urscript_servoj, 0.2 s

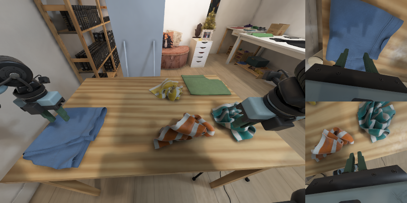R joints 148 75 -95 140 -85 93 72, 388 -309 440, 25 -3 -97, -13 -99 0, 11. L joints 119 60 -77 101 -90 100 40, 521 348 383, 0 0 -100, -2 -100 0, 46. Torso joints 312. Base. Head -6 43. Camera 226 -8 718, 73 -7 -68, -10 -100 0
servoj([2.5811, 1.3144, -1.6515, 2.4384, -1.4902, 1.6214, 1.2538]) # right
rq_move(230) # right
servoj([2.0815, 1.0433, -1.3448, 1.7619, -1.5724, 1.7367, 0.6997]) # left
rq_move(149) # left
set_torso([0.312])
set_base([0.000, 0.000, 0.0000])
set_head([-0.0990, 0.7494])

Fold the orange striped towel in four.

servoj([2.5836, 1.3147, -1.6494, 2.4380, -1.4874, 1.6232, 1.2531]) # right
servoj([2.0951, 0.9921, -1.3735, 1.8552, -1.5456, 1.7073, 0.8740]) # left
set_torso([0.311])
